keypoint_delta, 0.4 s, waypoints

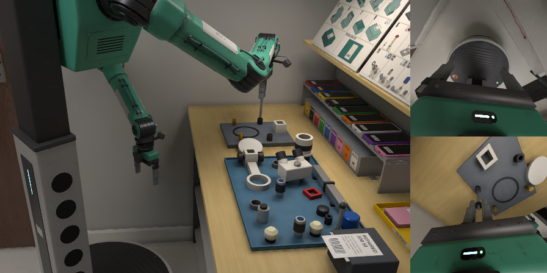R 238 546 1549, -1 100 -2, -36 -2 -93, 15. L -221 842 1400, 0 100 0, 68 0 -73, 110. Base. Camera 1494, 1 43 90, 100 -2 0

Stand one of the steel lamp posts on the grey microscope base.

R500511499495499488505499515 L500500500500500500500500500 B500500500
